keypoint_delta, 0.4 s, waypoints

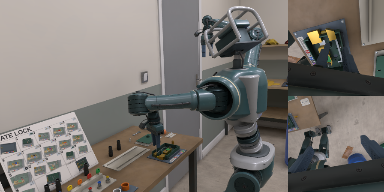R 403 91 1602, 0 100 0, 58 0 82, 110. L 39 534 1245, 6 100 2, -46 0 89, 29. Base. Camera 595, -1 21 98, 100 5 0

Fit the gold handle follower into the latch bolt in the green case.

R500500500 L543501582562498483485498477 B500500500
